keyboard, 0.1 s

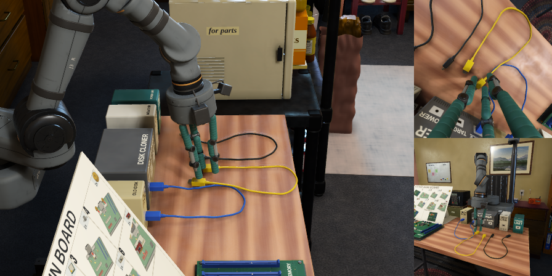R -18 835 1229, 15 99 -3, 97 -16 -18, 29. Camera 1727, -1 52 85, 100 2 0

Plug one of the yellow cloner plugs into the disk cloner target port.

> f4 s2
